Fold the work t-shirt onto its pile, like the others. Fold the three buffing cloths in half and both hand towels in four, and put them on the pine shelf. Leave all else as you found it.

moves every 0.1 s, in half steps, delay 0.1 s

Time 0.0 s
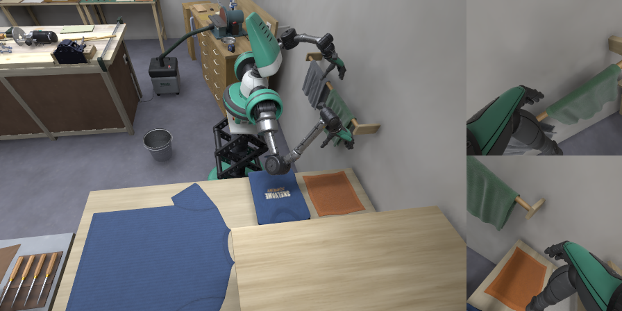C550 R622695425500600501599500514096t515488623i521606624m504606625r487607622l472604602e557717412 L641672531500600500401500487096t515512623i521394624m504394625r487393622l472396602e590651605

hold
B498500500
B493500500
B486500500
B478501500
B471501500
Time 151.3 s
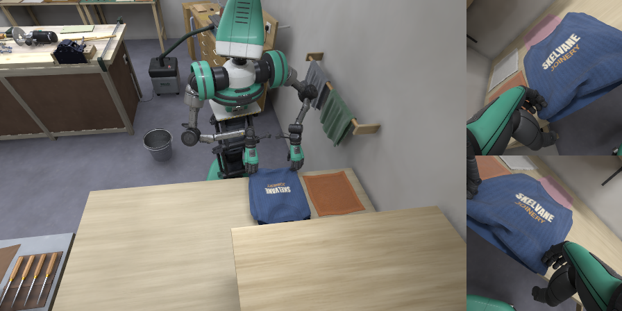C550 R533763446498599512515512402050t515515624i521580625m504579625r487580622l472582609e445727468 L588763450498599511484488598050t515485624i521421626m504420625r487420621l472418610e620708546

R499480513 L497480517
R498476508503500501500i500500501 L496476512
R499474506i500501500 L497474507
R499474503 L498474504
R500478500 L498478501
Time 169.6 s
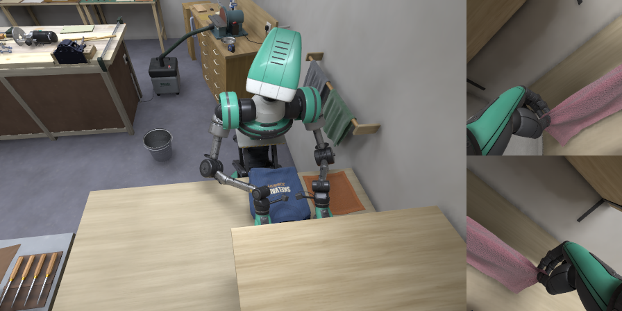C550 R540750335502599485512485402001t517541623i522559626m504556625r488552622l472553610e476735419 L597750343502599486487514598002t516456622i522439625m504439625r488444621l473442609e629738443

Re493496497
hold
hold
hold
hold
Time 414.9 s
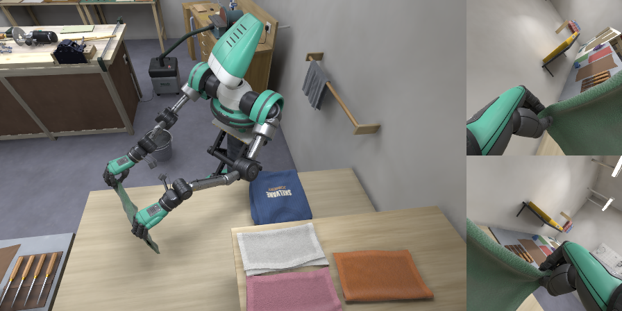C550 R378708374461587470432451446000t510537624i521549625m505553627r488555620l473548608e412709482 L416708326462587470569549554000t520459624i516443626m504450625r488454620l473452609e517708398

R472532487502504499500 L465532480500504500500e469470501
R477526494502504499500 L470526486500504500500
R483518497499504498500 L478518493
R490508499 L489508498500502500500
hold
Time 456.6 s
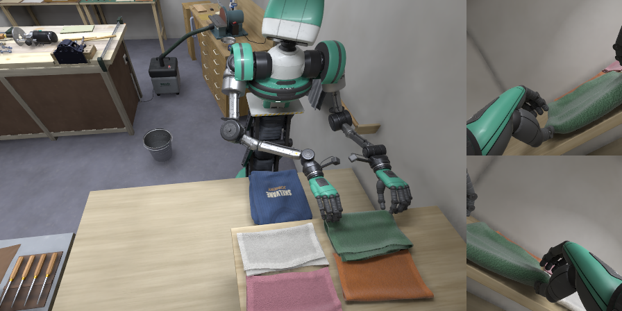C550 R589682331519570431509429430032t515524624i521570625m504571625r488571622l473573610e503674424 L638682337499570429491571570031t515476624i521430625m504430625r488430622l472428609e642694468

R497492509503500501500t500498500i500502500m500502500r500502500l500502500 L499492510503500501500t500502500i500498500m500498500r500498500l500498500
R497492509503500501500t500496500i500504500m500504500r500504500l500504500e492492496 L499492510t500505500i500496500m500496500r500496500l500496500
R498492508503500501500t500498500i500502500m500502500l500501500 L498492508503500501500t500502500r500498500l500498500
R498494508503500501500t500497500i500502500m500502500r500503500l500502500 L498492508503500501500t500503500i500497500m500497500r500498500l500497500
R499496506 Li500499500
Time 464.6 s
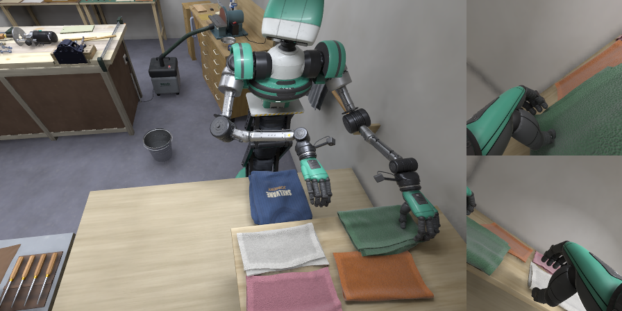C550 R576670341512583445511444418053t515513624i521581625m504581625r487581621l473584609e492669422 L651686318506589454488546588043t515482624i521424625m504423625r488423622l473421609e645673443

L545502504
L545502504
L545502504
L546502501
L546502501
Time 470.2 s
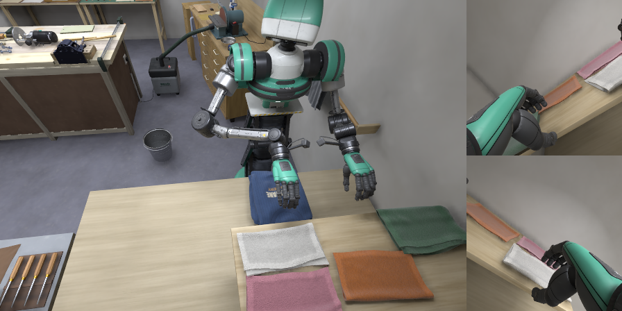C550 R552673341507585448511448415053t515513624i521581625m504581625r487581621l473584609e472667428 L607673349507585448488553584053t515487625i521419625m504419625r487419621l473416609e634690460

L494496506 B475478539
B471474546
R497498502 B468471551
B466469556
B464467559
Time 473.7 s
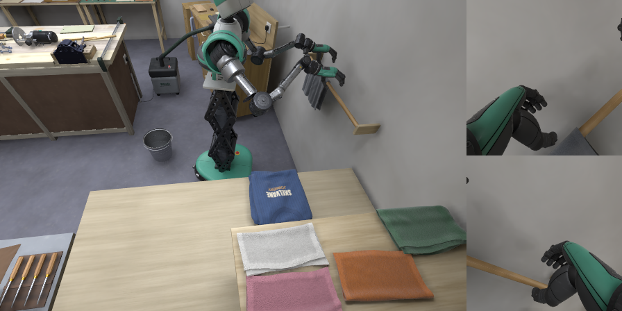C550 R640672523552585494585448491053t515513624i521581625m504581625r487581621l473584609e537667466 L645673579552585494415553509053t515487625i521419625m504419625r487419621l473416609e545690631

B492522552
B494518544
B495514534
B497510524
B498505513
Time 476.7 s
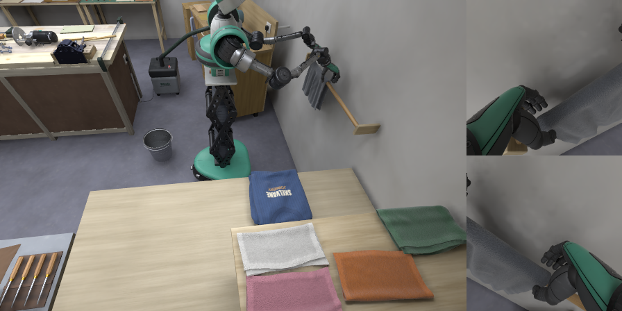C550 R654699571504600500599496513044t515518624i521577625m504578625r488579622l473581609e563662513 L647700626504600500401504487044t515482624i521423625m504421625r488421621l472419609e543674651

L500510500
Lt500502500
R500498500
hold
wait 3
L498500501
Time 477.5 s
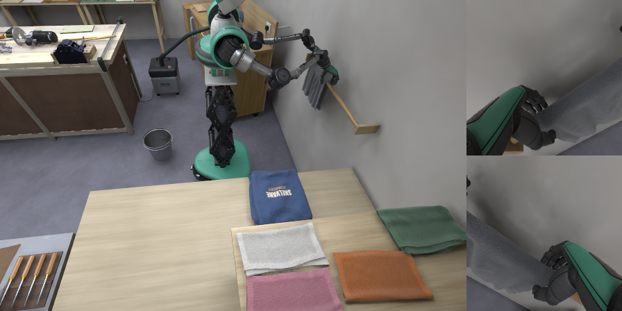C550 R654702572503600500599497512046t515517624i521577625m504577625r488578622l473580609e563663513 L647703626503600500401503487046t515483624i521422625m504422625r488422622l472420609e543674651

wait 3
Rt500505500i500495500m500495500r500495500l499497500 Lt500495500i500505500m500505500r500505500l500505500
hold
R500500500i500495500m500495500r500495500l500496500 Lt500495500i500505500m500505500r500505500l500505500
Rt500504500i500495500m500495500r500495500l500496500 Lt500496500i500505500m500505500r500505500l500505500
Rt500504500i500495500m500495500r500495500l500496500 Lt500496500i500505500m500505500r500505500l500505500
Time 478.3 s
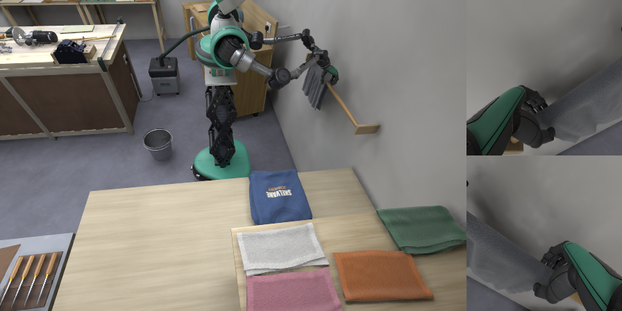C550 R654702572503600500599497512036t515521624i521572625m504572625r488573622l473576609e563663513 L647703627503600500401503487036t515478624i521428625m504428625r488427622l473426609e543674651

Ri500495500m500495500r500495500l500496500 Lt500496500i500505500m500505500r500505500l500505500
Rt500504500i500495500m500495500r500495500l500495500 Lt500496500i500505500m500505500r500505500l500505500
Rt500504500i500495500m500495500r500495500l500495500 Lt500496500i500505500m500505500r500505500l500505500
Rt500505500i500494500m500494500r500495500l500495500 Lt500495500i500505500m500505500r500505500l500505500
Rt500505500i500494500m500494500r500495500l500495500 Lt500495500i500506500m500505500r500505500l500505500
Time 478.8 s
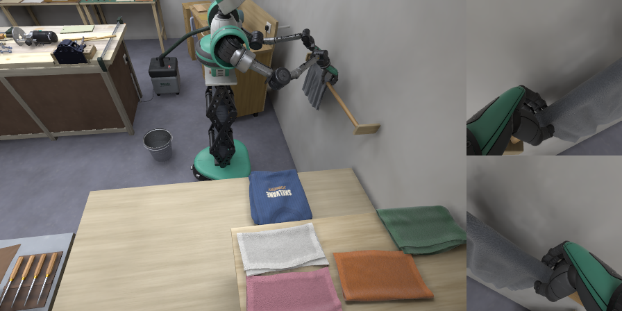C550 R654702572503600500599497512026t515525625i521566626m504566626r488565622l472569609e563663513 L647703627503600500401503487024t515474625i521434626m504434626r488435622l473434609e543674651

R498500501t500506499i500493499m500493499r500495500l500494500 Lt500494500i500507500m500506500r500505500l500505500
Rt500502499i500491499m500497498r500497500l500494500 Lt500493499i500508499m500507499r500500499l500505500
Rt500505499i500495499m500496498r500499500l500493500 Lt500497499i500504499m500508499r500499500l500505500
Rt501511498i499493498m500495498r500498499 Lt500492498i500507498m500504498r500501500l500505500
Rt501516497i499491497m500494498r500497499 Lt501487497i500509498m500505498r500501500l500501500
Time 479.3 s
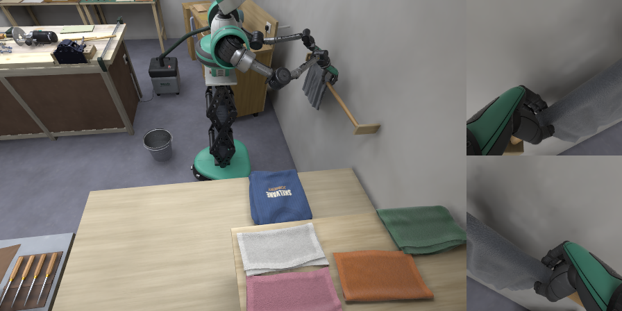C550 R655702572503600500599497513024t515524625i522563627m504564626r487561622l472559610e563663513 L648703627503600500401503488022t515474625i521437627m504437627r487437622l472441610e543674651

Rt501518496i499490497 Lr500502499l500502499
Rm501494498l500498499
Lt501487497i499509497
Lt501486497l500501500
Lt501484496i499510497m501505497
Lt501483496m501506497
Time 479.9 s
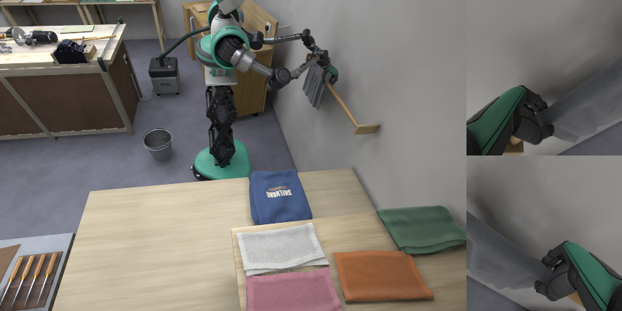C550 R655702572503600500599497513022t514525625i521562626m504563626r487561622l472559609e563663513 L648703627503600500401503488021t515473625i521437626m503437627r487438621l472441609e543674651

Lt501482495i499511496
Rm500493498
L496498501l501502499
R496496501 L496494501
R496494501 L496492501
R496490501 L496490501l500501500
R494488499 L496488501
R494486499 L496486501
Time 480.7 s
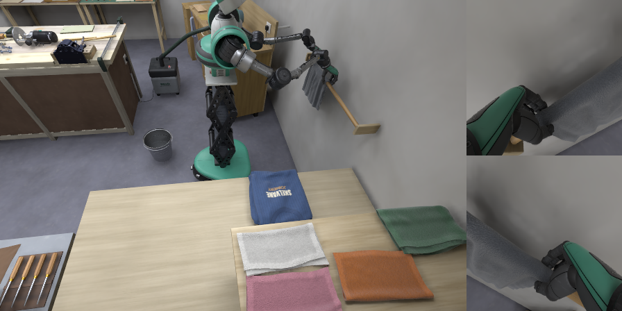C550 R654702572503600500599497513023t514525625i521563626m504563626r487561622l472559609e563663513 L648703627502600500401502488020t515472625i521437626m504437626r487438621l472440609e543674651

R496484501i500489497 L496482501
R496482501 L496480501
R494480499t502518495 L494478499
R494478499 L494476499
R494476499m500492497 L494476499
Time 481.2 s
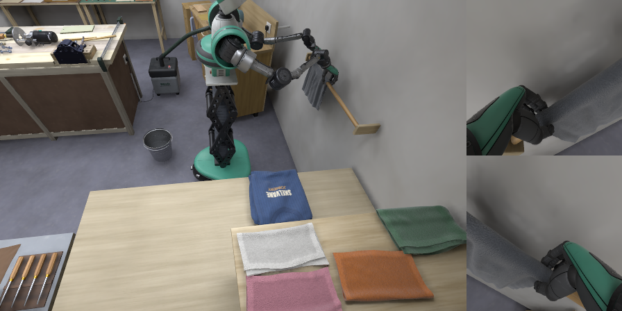C550 R655702572502600500599498513023t515525625i522563627m504563627r487561622l472558609e563663513 L648703627502600500401502488021t515473625i521437626m504437626r487438621l472441609e543674651

R493474500 L493474500l500501500
R493474500i499488496 L493474500
R493478500 Li500512497l500501500
R493488500 L492484498
R494502499t501516496 L494498499
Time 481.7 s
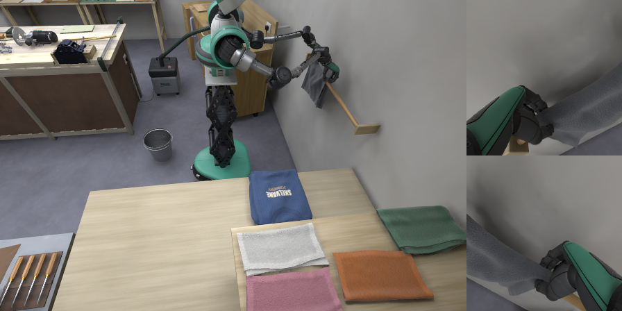C550 R654697572504600501599496513014t515531624i521559626m503560625r487559621l472557609e564662513 L647698627504600500401504487014t515468624i521440626m504439626r487439621l472442609e544673652

R499510498r500499500 L500510500l500501500
R499508498 L500510500t501493498
L496508501
R496506498 L496506501t501492498m500502500l500501500
Rr500499500
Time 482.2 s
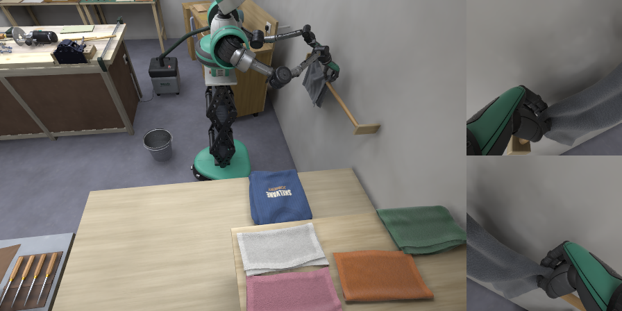C550 R654696572504600501599496513006t516536623i521556625m504559625r487558621l472557609e564661513 L647697627504600500401504487006t515463623i522442626m504442624r487439621l473443609e544672652

R499504498 L497506499t501492497i499508497
Rm501496499 L497504499t501491497m500503499l500501500
R497502499i499494498
R497500499r500499500 L497504499i499508498
Rt500508498 L497502499l500501500
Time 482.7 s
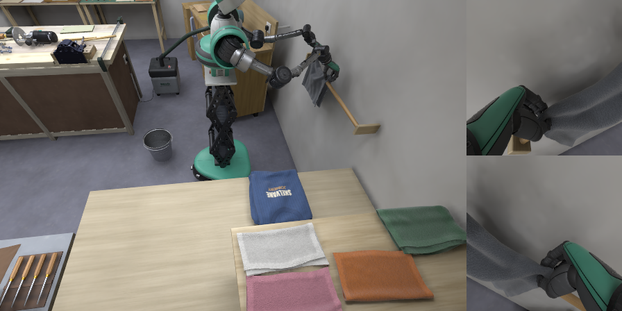C550 R654696572504600501599496513005t516537623i521556625m504558625r487557621l472557609e564661513 L647696627503600500401503487004t515462623i521442625m504443625r487439621l473444609e544672652

R499500498
R499498498i500494498 L498502501
Ri500493498m500495498r500499500 L498500501l500501500
R498498501 L497500499
R498496501t501508498 L497498499
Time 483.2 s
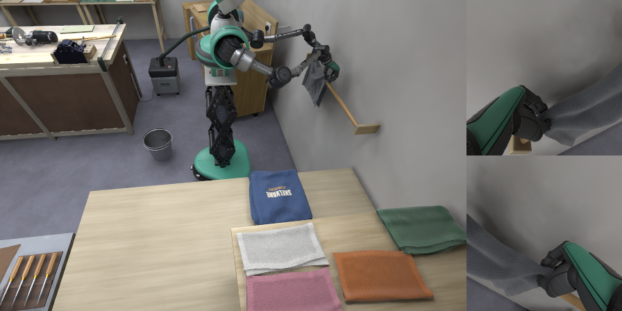C550 R654695572503600500599497513005t516537623i521556625m504558625r487555621l472557609e564661513 L647696627503600500401503487004t515462623i521443625m504443625r487439621l473445609e544672652

hold
R500496500t501509497m500496499r500499500 L500496500l500501500
R500496500i500493498
R500496500 L500496500
R500496500m500496498
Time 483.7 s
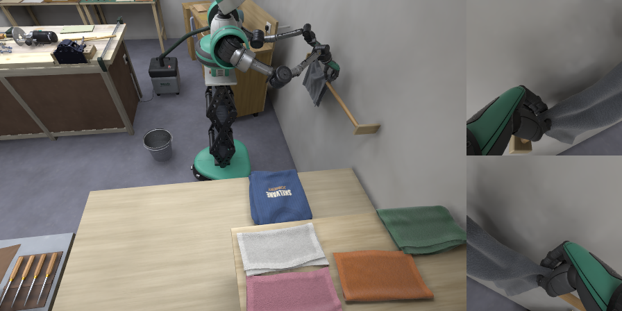C550 R654695572503600500599497512004t516537623i521555625m504557625r487554621l472557609e564661513 L647695627503600500401503487003t515462623i521444625m504443625r487439621l473447609e545672652

R498496501t500510497r500499500 L500496500
R497496499m500496499 L500494500
R499496498m500496499
R500496500i499493498 L497496499i500507497
R500494500m500495498r500499500 L497496499
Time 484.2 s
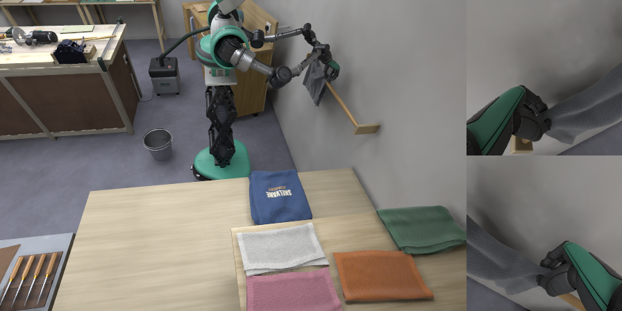C550 R654694572503600500599497512003t516537623i521555625m504556625r487553621l472557609e564661513 L647695627503600500401503487003t515462623i521444625m504443625r487439621l473447609e545672652

R500494500i499492497 L500494500
R500494500t501511496 L500494500
R498494501 L499494498
R498492501r500499500 L500492500
hold
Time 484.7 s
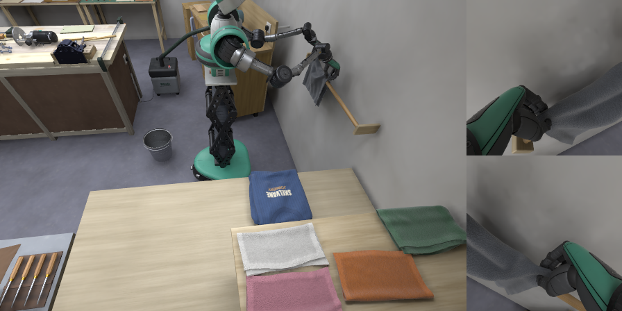C550 R654693572503600500599497513002t516537624i521554625m503555625r487552621l472557609e564660513 L647693626503600500401503487003t515462623i521444625m504443625r487439621l473447609e545671652

L498498501
hold
Rr500499500
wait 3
Rt501514495i499491497m501495498r500499500 Lt501488496i499509497m500503499
Rt502523491i499486495m501492497r501498499 Lt502480492i499514495m500506498r500502500l500501500
Rt503527488i499484493m501491496r501497499l501499500 Lt503476490i499516494m500507497
Ri499484493 Lt503476489m500507497r500502499
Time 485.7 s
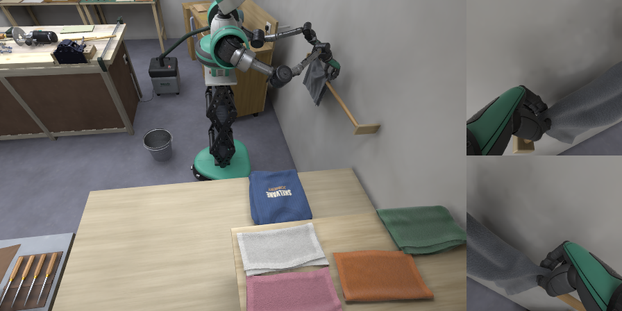C550 R654692572503600500599497513002t516537624i521554626m504555625r488550621l472557609e564660513 L647693627503600500401503487002t515461623i521444625m504443625r487439621l473447609e545671652

Rt503527488i498483493m501490496 Lt503476489i499517493m500507497r500502499l500501499
Lt503475489m501508497
R499498498t501527488 L499498498
R499490498t501528487m500491496 L499490498501500497500t503475488i498518492
R499480498499500498500 L498478501t503475488i498519493m500509496
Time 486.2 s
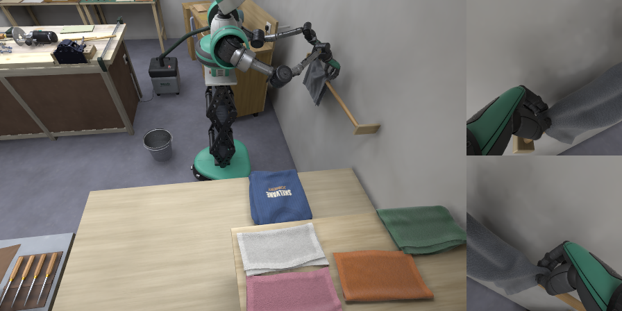C550 R654692572503600500599497512000t518538624i527552626m505552625r488548620l473556609e564660513 L647693627503600500401503487001t516460623i522443626m504444625r487442620l473448608e545671652

R498466497499500496500e504486488 L497464502501500494500
R498456497501500494500 L498450501500500493500
R495450496502500489500 L494446502501500490500t503473488
R492446498502500484500 L489444502503500486500i496518492m501510496
R488448496502500484500i492484493 L487448502503500483500
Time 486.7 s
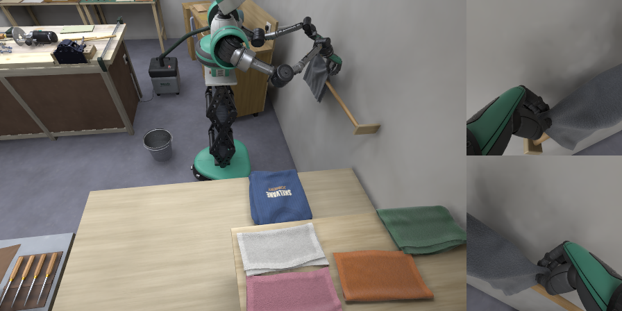C550 R654683571509600501599491512000t518539624i527552626m504551625r488548620l473556609e565658510 L647683627509600501401509487001t516461623i524445626m504444625r487442620l473448608e545670653

R484446498502498484500 L484448501502500484500t503473487
R483448497502500484500 L484448501502500484500i495519492
R483448497502500484500t500528487 L483448499502500484500
R482450495502500484500 L480450499502502484500t503473487
R480450494502500484500 L476452496502502484500m500510495
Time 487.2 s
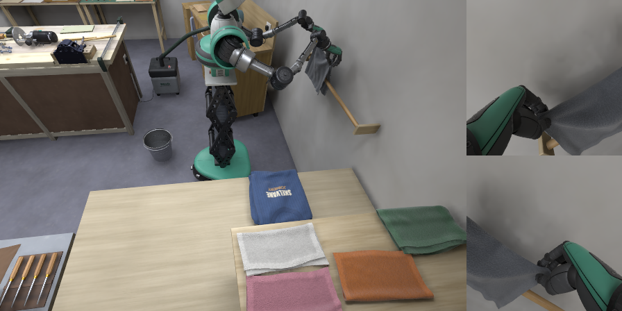C550 R650669570524597503596476512000t519539624i528552626m504551625r488548620l473556609e563657504 L643668627524597503404524488001t514460623i519444626m504444626r487442620l473448608e543671657

R476452492500500486500m501492496 L473452496503500486500
R471452493500500486500e492492474 L472452494503500486500i502521491e493498514
R468454492503500486500e491492472 L470456494500500486500e491500515
R467456490503500486500 L467458493500500486500
R463462491502500484500 L461464492502500484500
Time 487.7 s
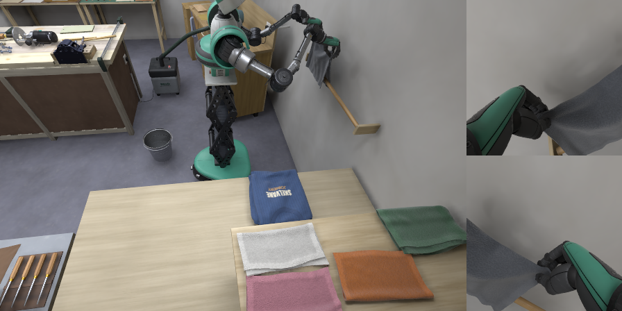C550 R644655568538592505592462511000t519539624i528552626m504551625r488548620l473556609e561656497 L637655626538592505408538489001t515460623i521444627m503445626r487442620l473448608e541672661

R459466489501500483500 L458466491503500483500
R455472486501500483500 L457470490503502483500
R452476486502500484500 L455476486502502484500
R459482489501500487500 L461482487501502487500
R470488491501500490500 L471488493501500490500
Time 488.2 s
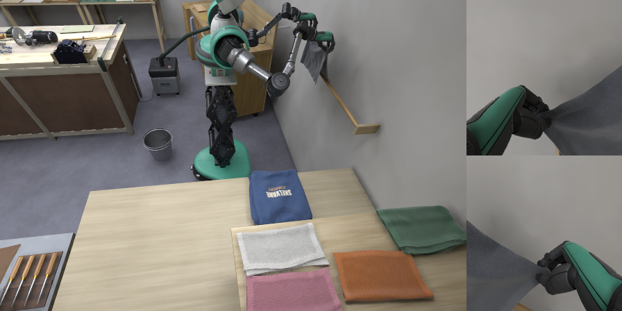C550 R633646565552585506585448510000t519540624i528552626m504552626r488548620l473556609e557657489 L626646623552585506415552490000t515460623i522444627m503445626r487442620l473448608e536675664

R484494494 L485494495501500494500
R494498499 Li497520491
R501500502500500500500
hold
Li492517493
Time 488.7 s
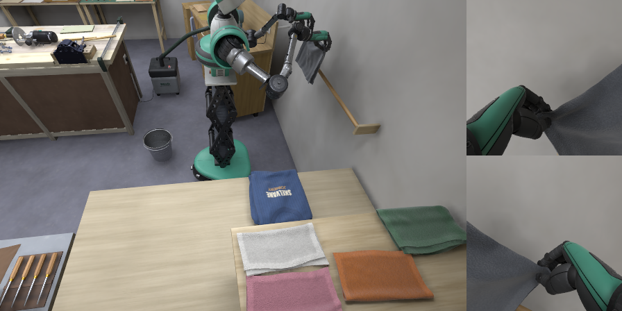C550 R629645563556583507582444510000t519540624i528552626m504552626r488548620l473556609e555658486 L623645622556582507418557491000t515460623i527447626m503444626r487442620l473448608e534677665

Li492516493 B500499497
B500497489
Li498519492 B501493478
Li492515493 B501490467
B501487457
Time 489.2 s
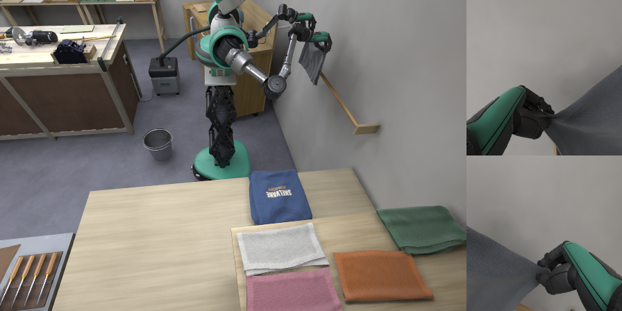C550 R629645558556583504582444507000t518540624i528552626m504552626r488548620l473556609e552658482 L624645617556582504418557494000t514459623i528449625m503445626r487442620l473448608e538677661

Li494516493 B501485448
Li499518492 B501483440
B500481433
B500479428
Li493515493 B501478424
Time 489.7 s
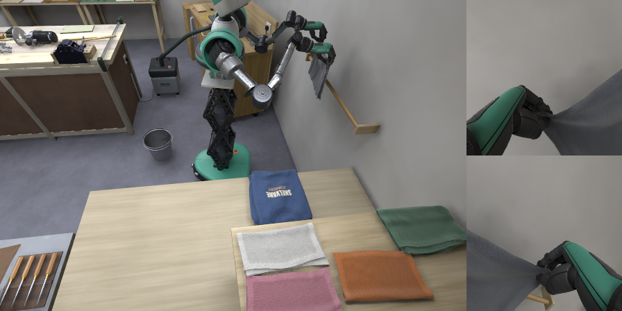C550 R623645521556583493582444490000t518540623i528552626m504552626r488548620l473556609e532658463 L631645579556583493418556511000t512458623i526449626m503443626r487442620l473448608e555677641

B501477422
B501476421
Li500517493 B501477421
B501478424
Lt511475489 B501479428
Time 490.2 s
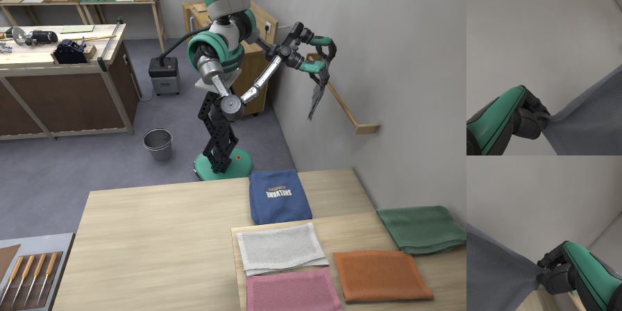C550 R601645471551583477576444466000t517540623i528552626m504552626r488548620l473556609e497658443 L625645525551583477425556534000t507457622i517447626m502442627r487442620l473448608e571677607

Li503517492m502513494 B501480433
B501482439
R499498503 Li501518492 B501485447
Li497517492 B500488456
B500490466
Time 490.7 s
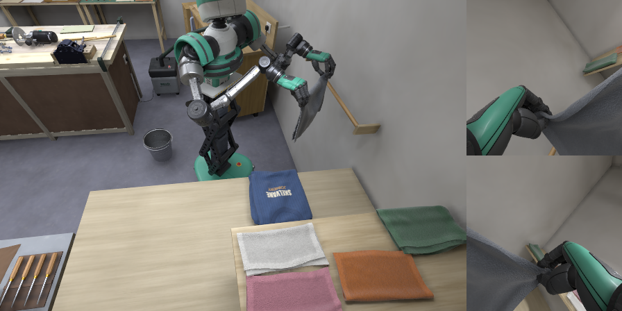C550 R573645437544583466565444449000t516540623i528551626m504552626r488548620l473556609e466658435 L609645484545583465435556551000t509457622i522448626m503442627r487442620l473448608e577677576

B501493477
Li494515493 B501496488
B500499495
B501501494
B503502487
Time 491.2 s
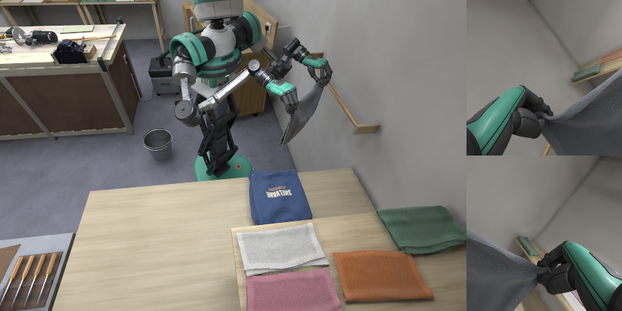C550 R562645428542583462561444444000t516540623i528551626m504553626r488548620l473556609e455658434 L602645472542583462440556556000t510457622i525449625m503442627r487442620l473448608e577677566

Li495516493 B505503480
B507503473
B509504465
Lt509475488m502514494 B510505459
B511506453
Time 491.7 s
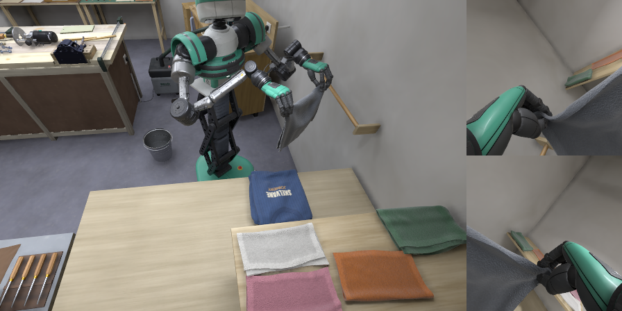C550 R555645421538583459556444439000t516540623i528551626m504553626r488548620l473556609e449658436 L599645461538582458445557561000t509457622i522448626m502442627r487442620l473448608e582677557

B513506446
Li497517492 B515506441
B516507436
B516508432
B517508428
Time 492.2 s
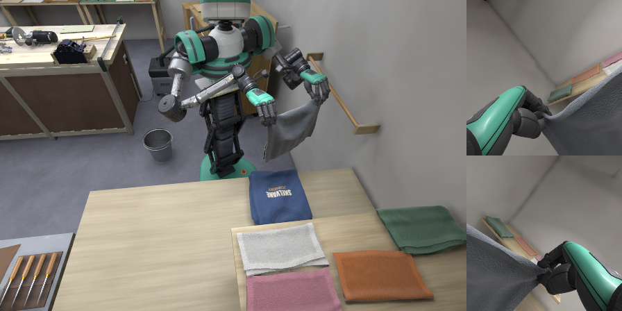C550 R535644406529583452542444429000t516540623i528551626m504553626r488548620l473556609e435658442 L586645435529582451459557571000t509457622i522448626m503443627r487442620l473448608e590677533

B519508424
B520508421
B520508419
B520509418
B520509417
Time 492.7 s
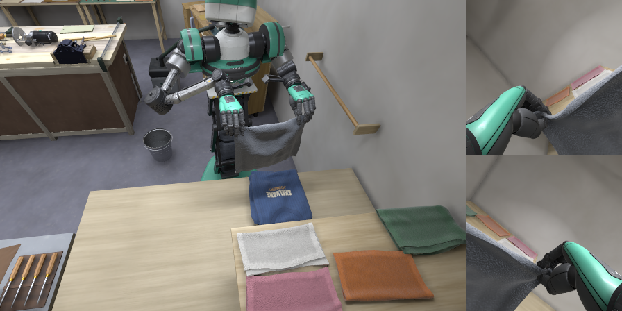C550 R504645391513583445520444420000t515540623i528550625m504553626r488548620l473556609e417658456 L561645405513583445481556580000t509457622i521447626m503443627r487442620l473448608e592677498

B520509416
L499498503 B521509416
B520509418
B520508420
B519508421
